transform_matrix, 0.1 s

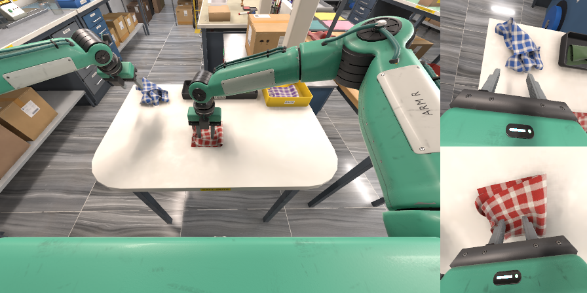R 552 56 16, -1 3 -100, 0 -100 -3, 38. L 730 359 120, 50 1 -86, 0 -100 -1, 60. Base. Head 0 52. Camera 130 2 489, 61 0 -79, 0 -100 0
right matrix: 1.000 0.000 -0.006 0.552 0.000 -1.000 0.027 0.056 -0.006 -0.027 -1.000 0.016; gripper: 0.038
left matrix: 0.864 -0.005 0.503 0.730 -0.010 -1.000 0.007 0.359 0.503 -0.011 -0.864 0.120; gripper: 0.060
base: 0.000 0.000 0.000
head: -0.001 0.908

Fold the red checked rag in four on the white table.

right matrix: 1.000 0.000 -0.007 0.552 0.000 -1.000 0.026 0.060 -0.007 -0.026 -1.000 0.014; gripper: 0.045
left matrix: 0.865 -0.005 0.502 0.730 -0.010 -1.000 0.007 0.359 0.502 -0.011 -0.865 0.119
